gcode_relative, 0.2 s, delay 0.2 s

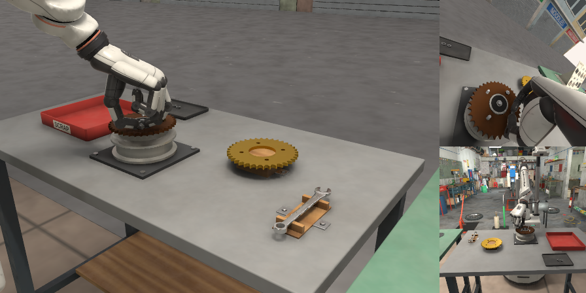R 532 -27 80, -1 0 -100, 86 -52 -1, 0, tips 24 51 154, 26 80 156, 9 64 89, -15 60 80, -31 59 72. Base. Camera 18 -751 409, 66 64 -39, 69 -73 -1

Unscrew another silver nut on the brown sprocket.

G91 G1 X0.3 Y-0.1 Z0.4 A-0.1 B0.0 C7.2 S0.0
